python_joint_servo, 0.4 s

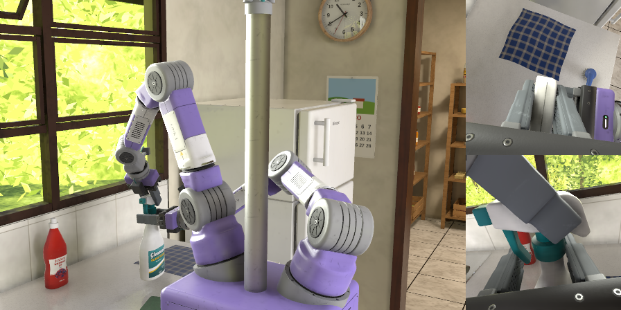R joints -43 89 29 76 122 35 -1, 200 522 234, -18 98 -6, 98 18 1, 54. L joints 64 -8 -11 128 -132 -36 -106, 221 512 283, 58 11 -81, 18 -98 0, 28. Torso joints 389. Camera -1032 -549 699, 84 51 -17, 52 -85 0
right.servo_j([-0.754, 1.551, 0.513, 1.334, 2.126, 0.603, -0.017])
right.gripper.move(0.054)
left.servo_j([1.114, -0.143, -0.200, 2.228, -2.295, -0.626, -1.850])
left.gripper.move(0.028)
torso.move(0.389)

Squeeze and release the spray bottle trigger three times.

right.servo_j([-0.752, 1.547, 0.513, 1.339, 2.126, 0.604, -0.017])
right.gripper.move(0.087)
left.servo_j([1.115, -0.149, -0.200, 2.230, -2.300, -0.627, -1.848])
left.gripper.move(0.000)
